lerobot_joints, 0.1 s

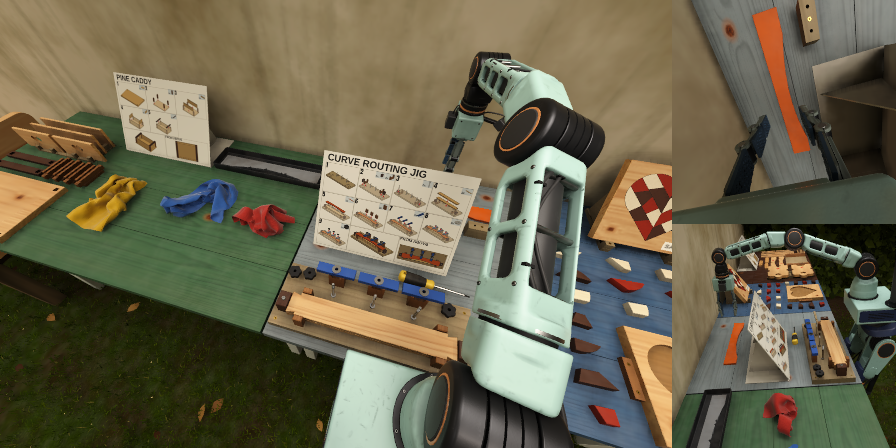R joints 8 63 22 42 -20 77 98, 712 -6 984, 0 0 -100, -100 1 0, 54. Torso joints 400. Base. Camera -8 155 1529, 58 16 -80, 27 -96 0
{"j1.pos": 8.3, "j2.pos": 63.2, "j3.pos": 22.4, "j4.pos": 42.0, "j5.pos": -20.5, "j6.pos": 77.3, "j7.pos": 97.5, "grip.pos": 39, "t1.pos": 400.2, "forward.pos": 0.0, "left.pos": 0.0, "turn_left.pos": 0.0}

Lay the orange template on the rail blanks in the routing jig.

{"j1.pos": 8.8, "j2.pos": 64.8, "j3.pos": 22.7, "j4.pos": 44.2, "j5.pos": -21.4, "j6.pos": 73.6, "j7.pos": 98.1, "grip.pos": 39, "t1.pos": 399.6, "forward.pos": 0.1, "left.pos": -0.1, "turn_left.pos": 0.0}
